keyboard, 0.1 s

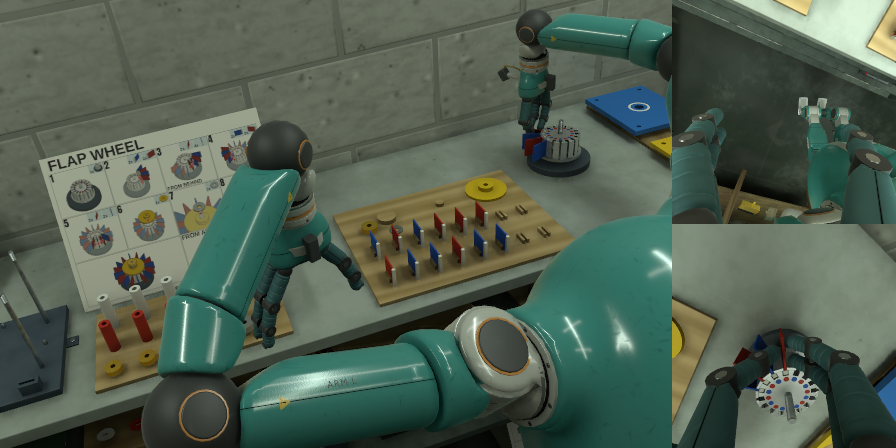R 359 697 1306, 6 100 8, 63 -10 77, 7, tips 0 -13 145, 12 12 147, -12 12 147. L -108 569 634, 0 100 0, 82 0 58, 126, tips 0 75 145, 12 -74 147, -12 -74 147. Base. Camera 777, -7 57 82, 99 13 0

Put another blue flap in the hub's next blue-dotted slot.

R> r4 s1
